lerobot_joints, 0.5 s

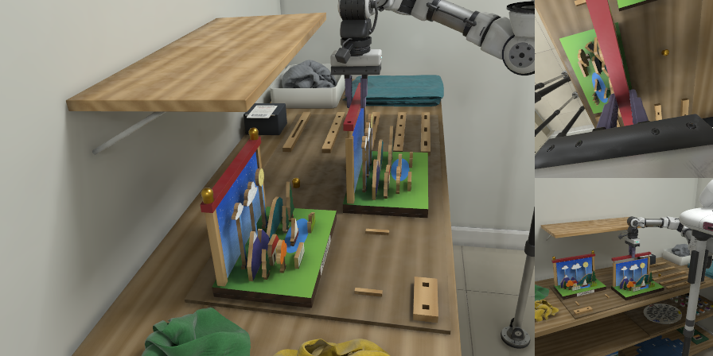R joints 28 109 -79 107 -68 93 -10, 637 226 230, 1 1 -100, 100 3 1, 21. Torso joints 630. Base. Camera 466 1376 635, 30 -84 -45, -95 -29 -9
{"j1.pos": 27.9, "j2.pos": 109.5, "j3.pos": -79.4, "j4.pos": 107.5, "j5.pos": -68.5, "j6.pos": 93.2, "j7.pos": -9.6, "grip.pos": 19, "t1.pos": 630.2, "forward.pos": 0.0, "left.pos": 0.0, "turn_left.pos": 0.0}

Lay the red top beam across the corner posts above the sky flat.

{"j1.pos": 27.9, "j2.pos": 108.3, "j3.pos": -81.0, "j4.pos": 108.6, "j5.pos": -70.0, "j6.pos": 91.8, "j7.pos": -9.1, "grip.pos": 0, "t1.pos": 630.2, "forward.pos": 0.0, "left.pos": 0.0, "turn_left.pos": 0.0}
